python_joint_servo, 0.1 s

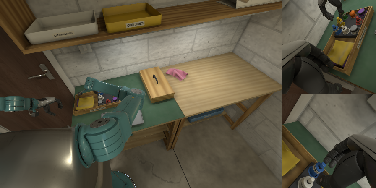R joints 60 32 -66 92 24 -64 54, 601 -142 948, 17 1 -98, 98 11 17, 30, tips 14 25 125, 21 69 126, 4 69 126. L joints 112 33 -129 115 48 -35 72, 470 92 978, 0 -1 -100, -82 58 -1, 38, tips 15 -20 124, 21 -74 125, 4 -73 125. Torso joints 362. Base. Camera -126 -314 1609, 65 -15 -75, -29 -96 -6
right.servo_j([1.049, 0.558, -1.159, 1.608, 0.421, -1.109, 0.950])
right.gripper.move(0.030)
right.move_thumb(0.014, 0.025, 0.125)
right.move_index(0.021, 0.069, 0.126)
right.move_middle(0.004, 0.069, 0.126)
left.servo_j([1.952, 0.580, -2.252, 2.003, 0.843, -0.619, 1.258])
left.gripper.move(0.038)
left.move_thumb(0.015, -0.020, 0.124)
left.move_index(0.021, -0.074, 0.125)
left.move_middle(0.004, -0.073, 0.125)
torso.move(0.362)
base.move(0.000, 0.000, 0.000)

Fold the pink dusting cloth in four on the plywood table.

right.servo_j([1.048, 0.559, -1.158, 1.610, 0.421, -1.109, 0.951])
right.move_thumb(0.015, 0.024, 0.125)
right.move_middle(0.004, 0.069, 0.125)
left.servo_j([1.953, 0.580, -2.251, 2.005, 0.842, -0.620, 1.260])
base.move(-0.001, -0.041, -0.001)
